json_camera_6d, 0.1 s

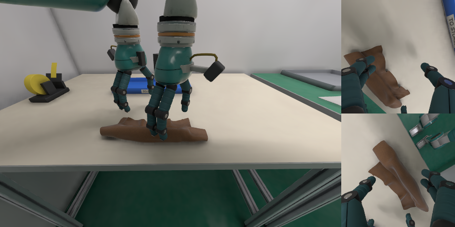R 7 9 270, -1 83 56, -54 46 -70, 99, tips 0 -59 146, 12 58 147, -12 58 147. L -101 -51 361, 0 80 60, 54 -50 68, 100, tips 0 59 146, 12 -58 147, -12 -58 147. Base. Head 0 34. Camera 224, 0 -83 -56
{"right": {"position": [0.007, 0.009, 0.270], "rotation": [0.841, 0.308, -0.444, -0.541, 0.464, -0.701], "gripper": 0.099, "thumb": [0.000, -0.059, 0.146], "index": [0.012, 0.058, 0.147], "middle": [-0.012, 0.058, 0.147]}, "left": {"position": [-0.101, -0.051, 0.361], "rotation": [-0.843, -0.324, 0.429, 0.537, -0.503, 0.677], "gripper": 0.100, "thumb": [0.000, 0.059, 0.146], "index": [0.012, -0.058, 0.147], "middle": [-0.012, -0.058, 0.147]}, "base": [0.000, 0.000, 0.000], "head": [0.001, 0.600]}

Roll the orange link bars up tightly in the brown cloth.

{"right": {"position": [0.000, 0.014, 0.264], "rotation": [0.915, 0.228, -0.333, -0.403, 0.499, -0.767], "gripper": 0.100, "thumb": [0.000, -0.059, 0.146], "index": [0.012, 0.058, 0.147], "middle": [-0.012, 0.058, 0.147]}, "left": {"position": [-0.093, -0.054, 0.366], "rotation": [-0.917, -0.247, 0.315, 0.400, -0.544, 0.738], "gripper": 0.100, "thumb": [0.000, 0.059, 0.146], "index": [0.012, -0.058, 0.147], "middle": [-0.012, -0.058, 0.147]}, "base": [0.000, 0.000, 0.000], "head": [0.002, 0.599]}
